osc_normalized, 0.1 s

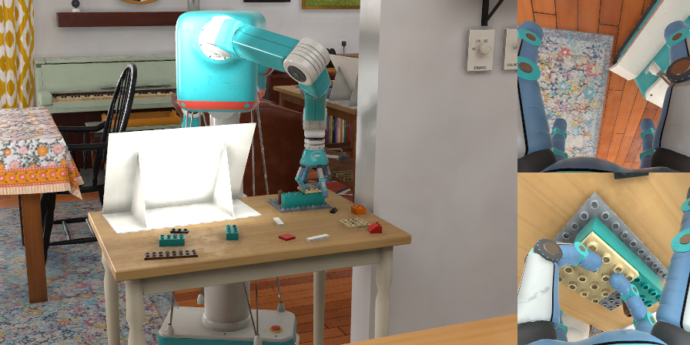R 302 -247 793, 0 -1 -100, -92 -40 0, 15, tips 0 -12 111, 87 0 116, 0 17 111, -86 0 117. L -132 349 476, 7 -3 -100, 97 -22 8, 126, tips 0 73 123, 73 0 123, 0 -73 123, -73 0 123. Base. Camera 338 -2334 1339, -9 97 -23, 100 10 0

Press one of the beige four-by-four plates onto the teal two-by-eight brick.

[0.002, 0.001, -0.003, 0.000, 0.000, 0.000, 1.00, 0.000, 0.000, 0.000, 0.000, 0.000, 0.000, 0.000, 0.000, 0.000, 0.000, 0.000, 0.000, 0.000, 0.000, 0.000, 0.000, 0.000, 0.000, -1.00, 0.000, 0.000, 0.000, 0.000, 0.000, 0.000, 0.000, 0.000, 0.000, 0.000, 0.000, 0.000, 0.000, 0.000, 0.000]
